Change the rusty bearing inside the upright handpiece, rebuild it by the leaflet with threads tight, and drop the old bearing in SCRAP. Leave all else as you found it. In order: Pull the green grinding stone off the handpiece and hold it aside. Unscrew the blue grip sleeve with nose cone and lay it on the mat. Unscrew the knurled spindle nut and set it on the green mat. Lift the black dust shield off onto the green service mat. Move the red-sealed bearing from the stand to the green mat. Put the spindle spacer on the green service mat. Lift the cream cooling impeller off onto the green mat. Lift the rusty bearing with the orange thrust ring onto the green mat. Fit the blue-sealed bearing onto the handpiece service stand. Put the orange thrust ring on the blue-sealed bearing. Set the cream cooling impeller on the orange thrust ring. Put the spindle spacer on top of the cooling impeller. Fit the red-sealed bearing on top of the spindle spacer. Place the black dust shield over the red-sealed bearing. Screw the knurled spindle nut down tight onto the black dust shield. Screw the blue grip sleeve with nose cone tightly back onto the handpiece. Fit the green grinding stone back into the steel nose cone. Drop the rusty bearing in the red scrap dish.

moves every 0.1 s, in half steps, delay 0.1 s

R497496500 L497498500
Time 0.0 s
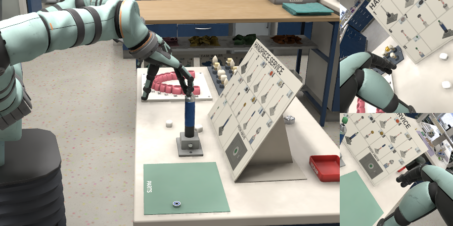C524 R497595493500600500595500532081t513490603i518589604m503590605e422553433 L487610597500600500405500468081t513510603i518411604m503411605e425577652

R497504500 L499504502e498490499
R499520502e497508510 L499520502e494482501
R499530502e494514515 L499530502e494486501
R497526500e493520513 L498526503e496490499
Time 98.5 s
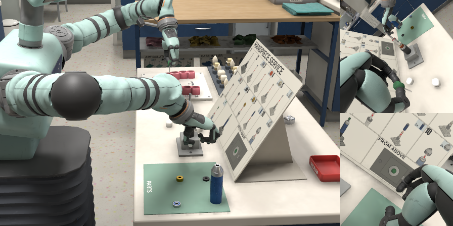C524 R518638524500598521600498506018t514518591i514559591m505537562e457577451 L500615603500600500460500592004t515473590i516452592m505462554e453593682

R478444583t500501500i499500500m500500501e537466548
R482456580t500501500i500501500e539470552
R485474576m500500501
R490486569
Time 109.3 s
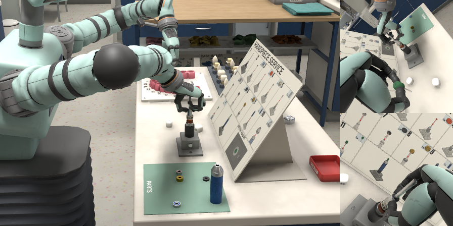C524 R514633552501598521600498506004t515526590i515548591m506536559e471571471 L500615604500600500460500592004t515473590i516452592m505462554e453593683

R498470499i501496499
R498464499t501504499m500500498
R497452500i501496498
R497442500
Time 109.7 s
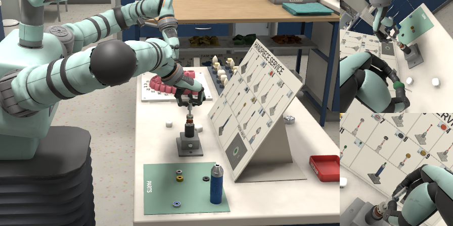C524 R514626552501598521600498506003t515526591i516548592m506536557e469568470 L500615604500600500460500592004t515473590i516452592m505462554e453593683

R498442499
R497448500
R496468499
hold
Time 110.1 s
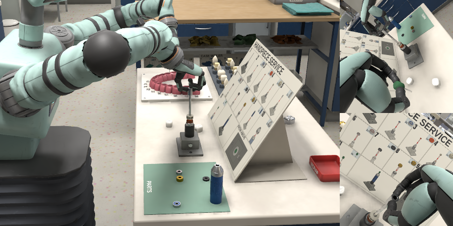C524 R514615552501598521600498506003t515526591i516548592m506536556e466564470 L500615604500600500460500592004t515473590i516452592m505462554e453593683

hold
hold
R502492484
R507490466
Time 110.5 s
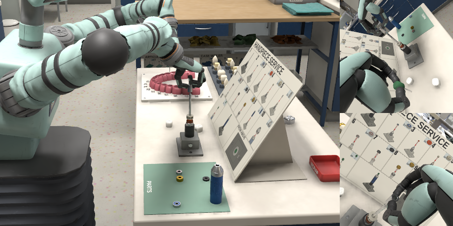C524 R514615550500598521600498506003t515526591i516548592m506536556e466564469 L500615604500600500460500592004t515473590i516452592m505462554e453593683

R512502442
R515520424
R516546423
R514568432
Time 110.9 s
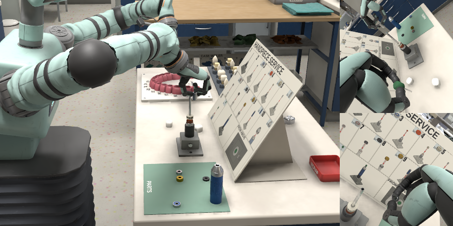C524 R517620536501598521600498506003t515526591i516548592m506536556e460569458 L500615604500600500460500592004t515473590i516452592m505462554e453593683

R514576436501500498500
R514576439
R511576439501502498500
R510576441503502500500e488532479
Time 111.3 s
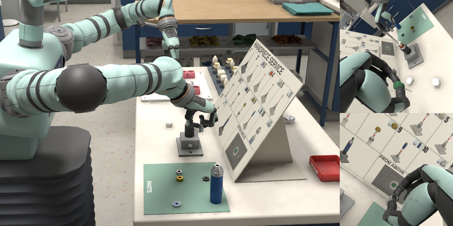C524 R521637522501597522600497505003t515526591i516548592m506536556e456578450 L500615604500600500460500592004t515473590i516452592m505462554e453593683

R507572456e497528488
R505566472501500498500e505528493
R502558487
R500550497
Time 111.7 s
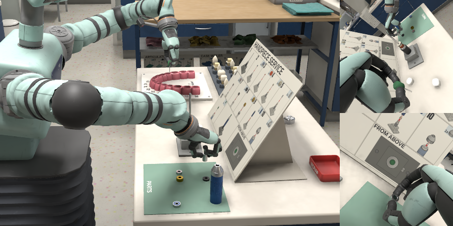C524 R523653515502597524600497506003t515526591i516548592m506536556e456584448 L500615603500600500460500592004t515473590i516452592m505462554e453593683

R497534500
R497520500t500502499i500497499
R497508500t500501500i500499500
Rt500499500i500501500
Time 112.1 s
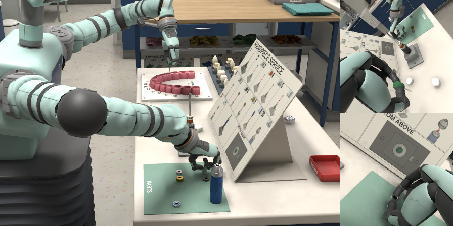C524 R523659515502597523600497505004t515526591i515548592m506536556e457587448 L500615603500600500460500592004t515473590i516452592m505462554e453593683

Rt500499500
Rt500498500i500502500
Rt500497500i500503500
Rt499494500i499508500m500500501
Ri499508499m500500503
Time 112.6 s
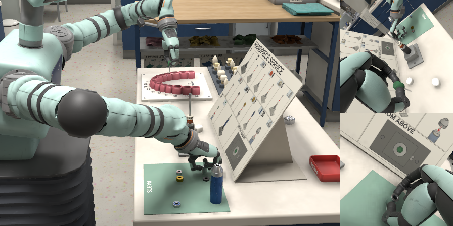C524 R523659515502597523600497505009t515522591i515552592m506536556e457587448 L500615603500600500460500592004t515473590i516452592m505462554e453593683

Rt500498500m500500505
Rt500501500
Rm500500503
hold
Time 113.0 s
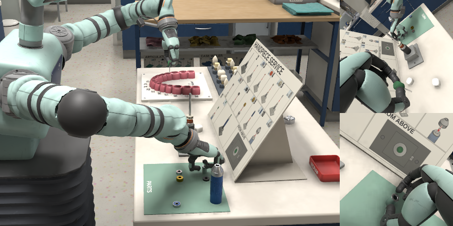C524 R523659515502597523600497505014t514521591i514558591m506536561e457587448 L500615603500600500460500592004t515473590i516452592m505462554e453593683

hold
R499476502
R497454505m500500501
R487446525
R480442549499500502500t499497499i499503500
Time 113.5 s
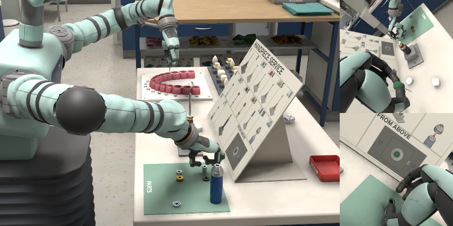C524 R522653516502597523600497505014t514521591i514558591m506536562e456584449 L500615603500600500460500592004t515473590i516452592m505462554e453593683

R474438567496500502500t499496500
R471440578t500496500
R473450579497500500500t500498500
R477462577i500501500e539470552
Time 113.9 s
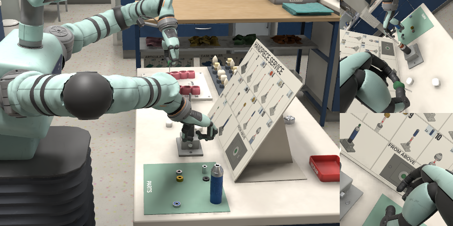C524 R517640531501598521600498505018t514518591i514561591m506536563e463578456 L500615604500600500460500592004t515473590i516452592m505462554e453593682

R483476572499498502500e539478552
R488486568
R493494559
R495498548
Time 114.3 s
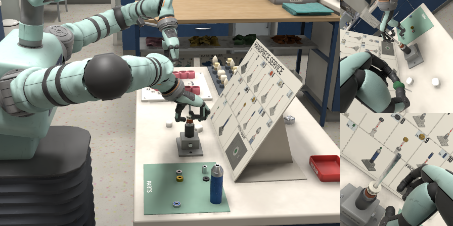C524 R514636547500598520600499506019t514517590i514562591m506536563e471574468 L500615604500600500460500592004t515473590i516452592m505462554e453593682

R497498528
R497498508
hold
hold
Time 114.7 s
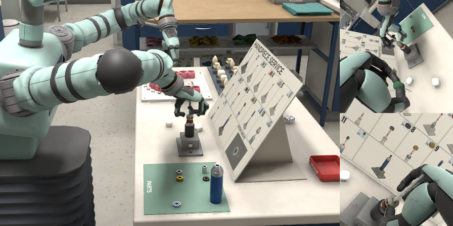C524 R514636552500598520600499506019t514517590i514562591m506536563e473574471 L500615604500600500460500592004t515473590i516452592m505462554e453593683

hold
hold
R497504500
R497508500t500503500i500497500
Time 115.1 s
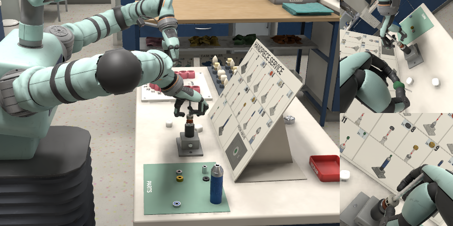C524 R514637552500598521600499506019t514517590i514562591m506536563e473575471 L500615604500600500460500592004t515473590i516452592m505462554e453593683

R497506500t501505500i501495500
hold
Ri501495500
Ri500495500
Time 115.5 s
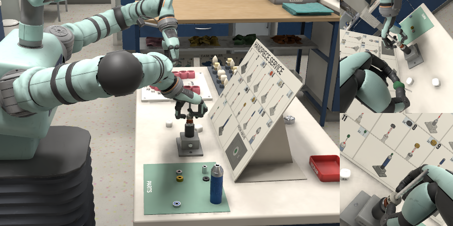C524 R514638552500598521600499506012t514522590i515557591m506536563e473575471 L500615603500600500460500592004t515473590i516452592m505462554e453593683

Rt500501500i500495500
Rt500502500i500495500
Rt500503500i501495500
Rt500500499i500499500
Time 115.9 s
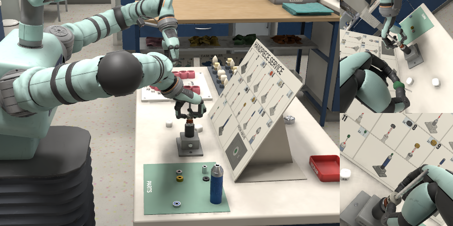C524 R514638552500598521600499506008t514523591i515552592m506536563e473575471 L500615603500600500460500592004t515473590i516452592m505462554e453593683

Rt500502499i500498499m500500498
R497496500i500498498m500500497
R497490500t501504499i501496498
R497482500m500500497
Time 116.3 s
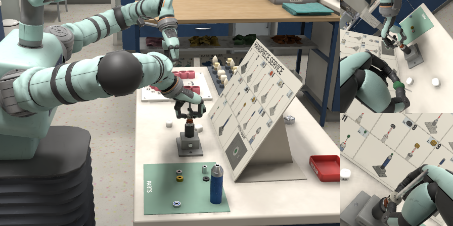C524 R514637552500598521600499506007t515524590i515552592m506536560e473575471 L500615603500600500460500592004t515473590i516452592m505462554e453593683

R497478500i501495498m500500497
R497474500t500503499
R498462499m500500497
R498450499
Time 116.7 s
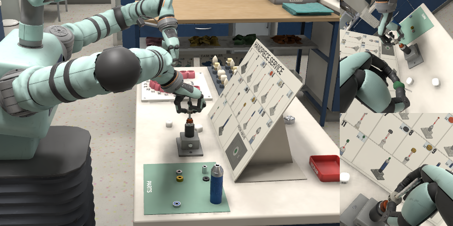C524 R514632552500598521600499506007t515524590i515552592m506536557e471572470 L500615604500600500460500592004t515473590i516452592m505462554e453593683

R497446500
R497446500m500501498
R498448499
R498456499
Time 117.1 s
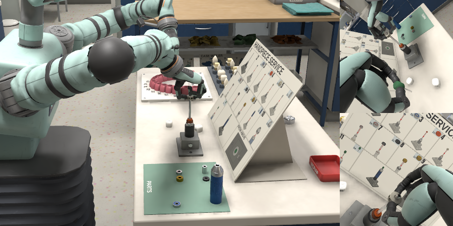C524 R514621552500598521600499506008t515524591i515552592m506537554e468567470 L500615604500600500460500592004t515473590i516452592m505462554e453593683

R497474500
hold
R498496499
hold
hold
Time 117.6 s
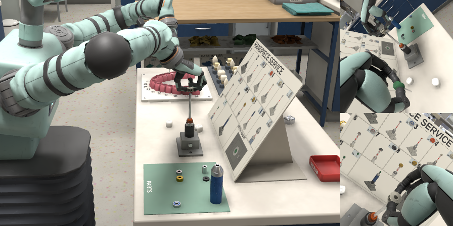C524 R514617552500598521600499506008t515524591i515552592m506537554e468566470 L500615604500600500460500592004t515473590i516452592m505462554e453593683

hold
R493492485
R488490469
R481502447501502498500
R477520432
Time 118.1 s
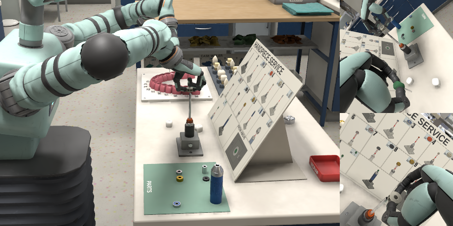C524 R512617547500598521600498506008t515524591i515552592m506537554e463566464 L500615604500600500460500592004t515473590i516452592m505462554e453593683

R478546435503500500500
R482570446504500501500
R485582452504500501500
R484584454506500499500
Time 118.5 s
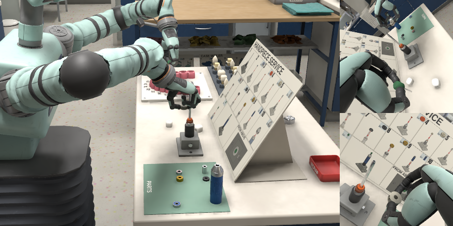C524 R508629534501597524600498505008t515524591i515552592m506537554e457575453 L500615603500600500460500592004t515473590i516452592m505462554e453593683

R484582457506500499500
R485578460504500501500e483534476
R488572469504500501500e492532484
R493564483e505532493
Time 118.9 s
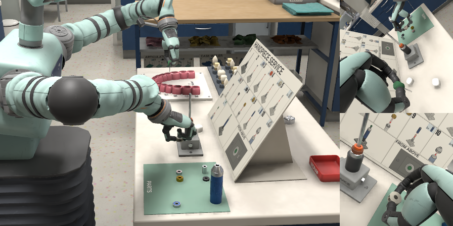C524 R505647525501596527600497505008t515524591i515552592m506537554e453583446 L500615603500600500460500592004t515473590i516452592m505462554e453593683

R497556493e514530500
R498546499e518528506
R497530500e514518505
R497518500t500502499i501496498e509510504
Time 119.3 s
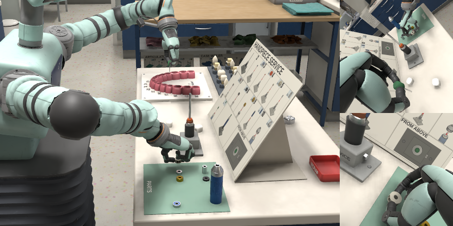C524 R505659523501596528600497505008t515524591i515552592m506537554e455588447 L500615603500600500460500592004t515473590i516452592m505462554e453594683

R497508500t500501500i500499500
Rt500499500i500501500
Rt500498500i500501500
Rt500497500i500502499
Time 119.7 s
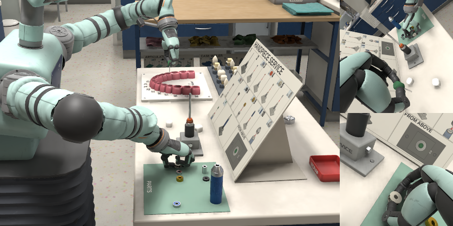C524 R505661523501596528600497505008t515524590i515553592m506537554e456589447 L500615603500600500460500592004t515473590i516452592m505462554e453594683

Rt500496501i500503500
Rt499493501i499508500m500500501
Rt499490502i499508500m500499504
Rt498490501m500500505
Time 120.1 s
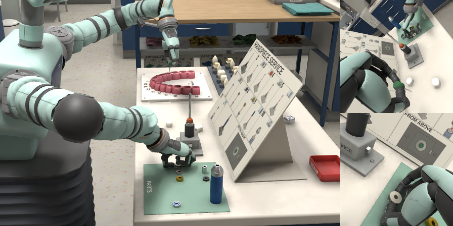C524 R505661524501596528600497505014t515520590i515558592m506537555e456589447 L500615604500600500460500592004t515473590i516452592m505462554e453594683

Rm500500505
Rt498494500m500500505
hold
hold
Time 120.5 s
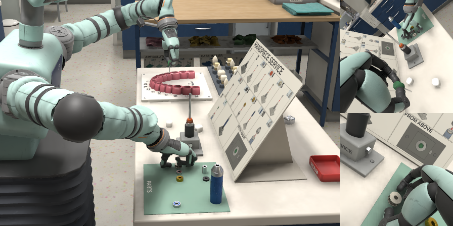C524 R505661524501596528600497505022t514515590i514562592m506537561e456589447 L500615604500600500460500592004t515473590i516452592m505462554e453594683

hold
Rt499497500
hold
R497486500t500498500
R497468500
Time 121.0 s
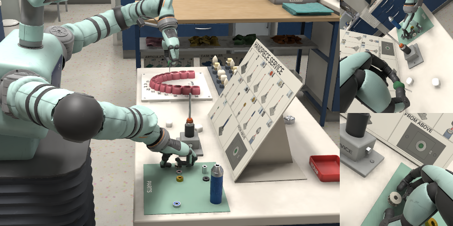C524 R505660524501596528600498505024t513513590i514562592m506537562e455588447 L500615604500600500460500592004t515473590i516452592m505462554e453594683

R502450504t501502500
R508440513498500499500t501502500i500499500
R521436532496500499500t500504500
R533440553492500501500t500504500
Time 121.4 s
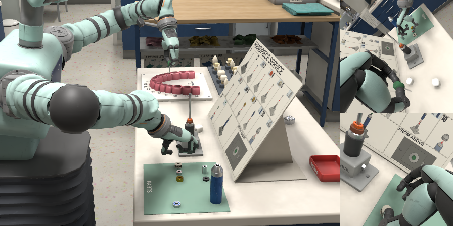C524 R507649527501596527600497505022t514515590i514561592m506537562e456583449 L500614603500600500460500592004t515473590i516452592m505462554e453594683

R535450564490500500500t499501500i500497499
R528460567493500500500t500499500i499500500
R517472566496500499500t500500501i500501500e547478561
R505484565t500501500i500501500
